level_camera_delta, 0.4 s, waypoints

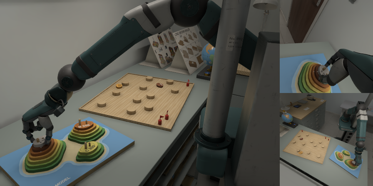R -298 444 626, -1 100 -1, -99 -1 10, 18, tips 14 24 124, 14 68 125, 7 44 63. Base. Camera 541, 1 40 91, 100 -3 0

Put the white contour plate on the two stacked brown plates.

R501501500500500500501t500498500i500502500m500500500 B500500500
